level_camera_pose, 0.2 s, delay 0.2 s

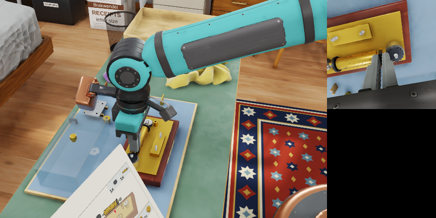R -54 581 553, 0 100 0, -22 0 -97, 5. Camera 662, 1 65 76, 100 -2 0
R486645388500600500478500403005

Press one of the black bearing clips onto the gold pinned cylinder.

R486648388500600500478500403000
